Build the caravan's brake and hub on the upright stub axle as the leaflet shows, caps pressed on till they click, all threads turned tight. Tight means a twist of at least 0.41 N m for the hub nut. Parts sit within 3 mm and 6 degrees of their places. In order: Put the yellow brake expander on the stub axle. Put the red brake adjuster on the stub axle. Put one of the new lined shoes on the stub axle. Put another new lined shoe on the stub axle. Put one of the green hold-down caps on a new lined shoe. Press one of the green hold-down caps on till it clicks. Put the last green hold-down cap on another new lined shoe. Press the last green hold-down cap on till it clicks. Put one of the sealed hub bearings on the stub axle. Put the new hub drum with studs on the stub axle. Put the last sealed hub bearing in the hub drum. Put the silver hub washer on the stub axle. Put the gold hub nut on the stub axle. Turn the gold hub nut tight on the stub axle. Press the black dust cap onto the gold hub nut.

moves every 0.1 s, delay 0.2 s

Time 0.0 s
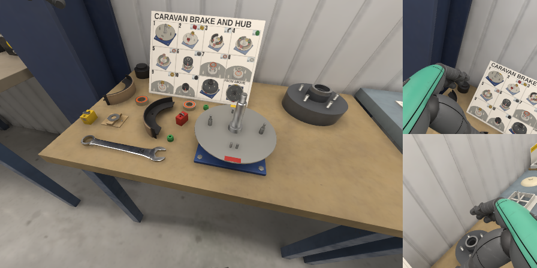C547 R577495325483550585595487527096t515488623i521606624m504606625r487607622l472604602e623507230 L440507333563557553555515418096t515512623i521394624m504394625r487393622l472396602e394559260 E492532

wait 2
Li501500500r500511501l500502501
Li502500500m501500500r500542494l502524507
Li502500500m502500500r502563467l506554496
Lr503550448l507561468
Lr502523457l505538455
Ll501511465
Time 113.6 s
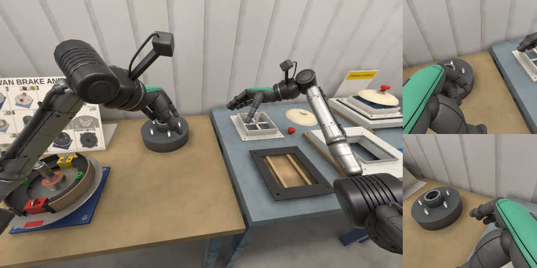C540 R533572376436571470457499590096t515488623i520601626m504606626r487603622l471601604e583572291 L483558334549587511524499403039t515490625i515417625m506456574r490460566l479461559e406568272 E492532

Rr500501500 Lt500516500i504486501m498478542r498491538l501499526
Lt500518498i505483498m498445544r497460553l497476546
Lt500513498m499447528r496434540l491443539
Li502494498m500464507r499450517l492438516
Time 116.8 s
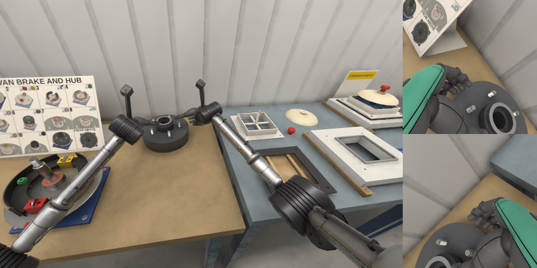C540 R480593399419546536555537575074t515503625i521591625m504591625r487592622l473593608e552580293 L444591375532552579594472480074t515497624i521409625m504408625r488408622l472406608e416587261 E492532

L494505506502486494500
L497503504502489496500
L499502502501494497500
L500500500500498499500
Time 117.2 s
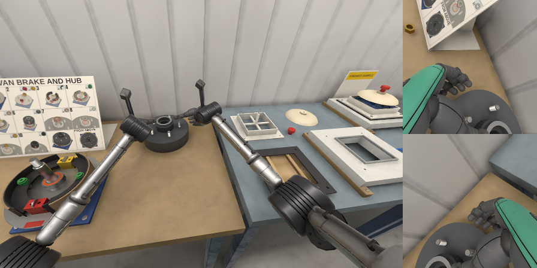C540 R480593399419546536555538575074t515503625i521591625m504591625r487592622l473593608e552580293 L441594378521547586593464497074t515497624i521409625m504408625r488408622l472406608e421588263 E492532

hold
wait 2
R500502500 L500502500
R500512502 L500510499
R499520504 L500519498
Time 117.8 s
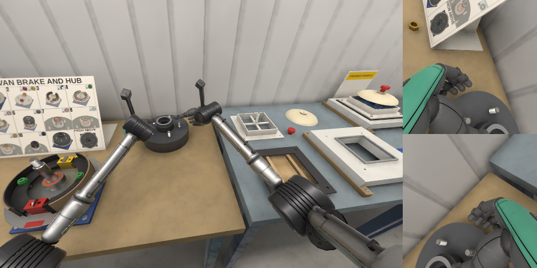C540 R480593399419546536555538575074t515503625i521591625m504591625r487592622l473593608e552580293 L441594379519546587593463500074t515497624i521409625m504408625r488408622l472406608e423588264 E492532

R500516503 L500523498e498505494
R500508501500500499500 L500522499e498504495
R501511499 L500520500e500504496
R500517499 L500518500e501503497
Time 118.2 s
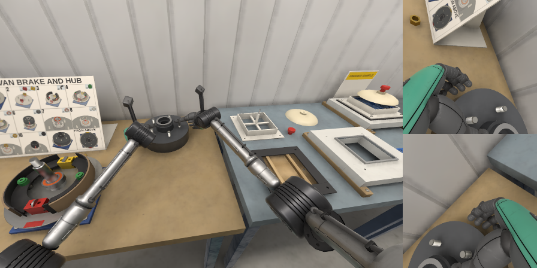C540 R480598400419546536555538575074t515503625i521591625m504591625r487592622l473593608e551581292 L441601378519546586593463500074t515497624i521409625m504408625r488408622l472406608e423590262 E492532

R498517502 L500513503
R494509505 L498507507
R494504507 L497503509
R495502507l500498501 L496501508
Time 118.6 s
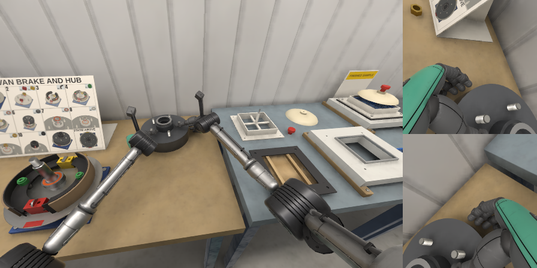C540 R479605401419547536555537575074t515503625i521591625m504591625r487592622l473593608e548581292 L441609379519546587593463499074t515497624i521409625m504408625r488408622l472406608e423590262 E492532

L498501505
R498501502l498500500
Rt501499500l498501500
Rt501502500i500497500m500497500r500497500l498498501 Lt500497500i500504500m500503500r500502500l499502501
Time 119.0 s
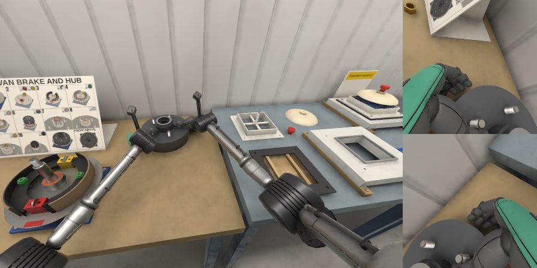C540 R478605403419547536555537575073t514503625i521591625m504591625r487592622l474592608e546579293 L440609382519546586593463500074t515497624i521409625m504408625r488408622l473407608e424590263 E492532

Rt501504500i500495500m500495500r500495500l499495501 Lt500495500i500506500m500505500r500504500l499504501
Rt501504500i500495500m500495500r500495500 Lt500495500i500506500m500505500l499505501
Rt501499500i500495500m500495500r500495500l499496500 Lt500499500i500506500m500505500r500504500l499505501
Ri500495500m500495500r500495500l499497500 Lt500501500i500506500m500505500r500504500l499506500
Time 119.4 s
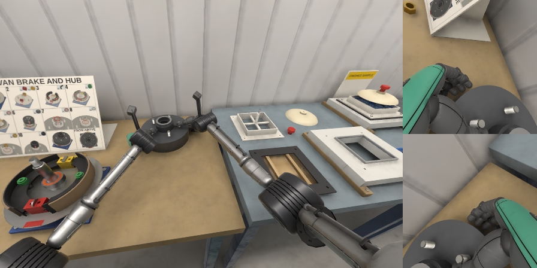C540 R477605403419547536555537575068t514505624i521587625m504588625r487588622l473587610e546579293 L440609382519547586593463499067t515494624i521414625m504412625r488411622l474410609e424590263 E492532

Ri500495500m500501500r500495500l499497500 Li500505500m500500501r500504500l499506500
Ri500495500m500501500r500501500l500496500 Lt500490500m500501500r500507500
Rt501510500m500497500r500499500 Lt502470497i500512499m500506499l500502500
Rt502529497i500488499m500491499r500497500 Lt504455490i500521497m500512498r500505499
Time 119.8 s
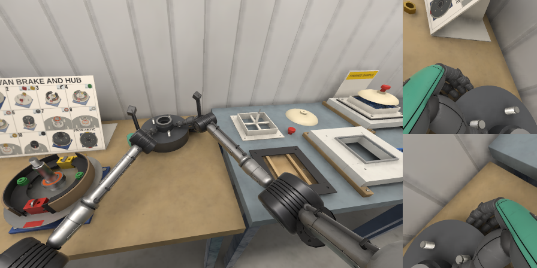C540 R478606403420547536555537575066t514504624i521583625m504586625r487584622l473583610e546579293 L440609382519547586593463500064t515496624i521418625m504414626r488415622l473418609e424590263 E492532

Rt504545491i499478497m500487498r500494500 Lt504453487i499524495m500513497r500507499
Rt504547488i499475495m500486497r500493499 Lt505453487i499527495m500516497l500501500
Rt505547487i499472494m500483496r500492499 Lm500517497l500503500
Rl499498500 Li499528494
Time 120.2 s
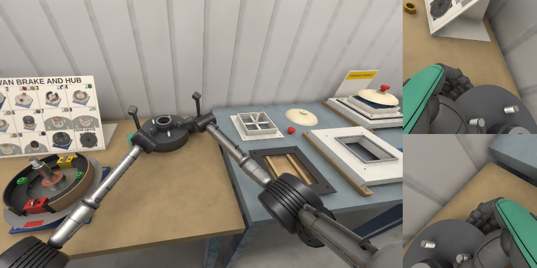C540 R477605403420547537556536575059t514510624i521582625m504585625r487585622l473580609e546579293 L440609382518547586593464500058t515489624i521418625m504414625r487416622l473419609e424589264 E492532

Rr501492500
Rm500483497
R500501501498498502500 L498501501501501497500
R498500499497498505500 L501500501502502494500
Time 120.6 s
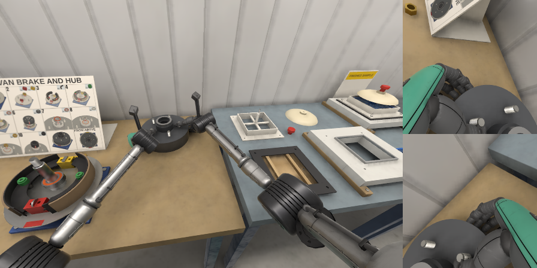C540 R477605403420547538556535575059t514510624i521582625m504585625r487585621l472579609e546579293 L440609382517547587593464501058t515489624i520418625m504415625r487416622l473421609e425589264 E492532

R495500497495498508500 L504500502503502492500
R492499494494497509500 L508499503503502490500
R488499490494497510500 L513499503504503490500
R485498488494496511500t509543488i499470494m500479496r499491500l500498500 L518498503505504489500t509455486l500502500
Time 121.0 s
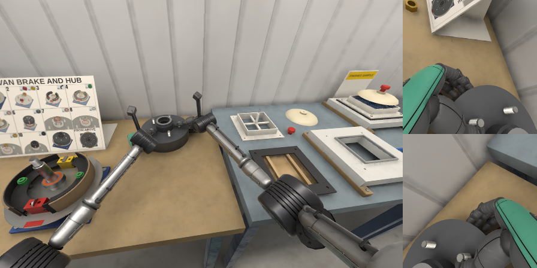C540 R477605403419545538556539573059t511511624i521583625m504587625r488587622l472579609e546580293 L440609382518545587592461501058t512489624i521418625m504414625r488415621l473421609e425590263 E492532

R482498486493496512500t508543487i499470494m499480497r499493500 L522497504506504488500t508455486i499528495m500518498r500507500
R481496486494496511500r499493500l500497500 L522495505506505488500
R480493486494496510500r499493501 L522493505r499508501
R480490488495495509500 L522489505505507490500t509459487m498522497r499508501
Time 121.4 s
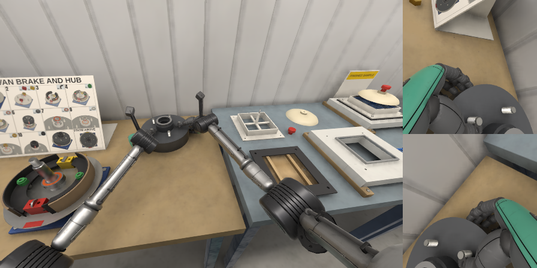C540 R477604401417541537554545571059t508517623i523588625m506593625r489593621l473583609e547581291 L441608381518542589590456502058t510484624i522414625m506408625r489409620l473417608e426591262 E492532

R480485489 L521484505
R480481490t511537488r498492501 L521481505r499509501l499507502
R480478490497495509500 L520478504e499497502
R480475490 L520475504r500509501l500508502
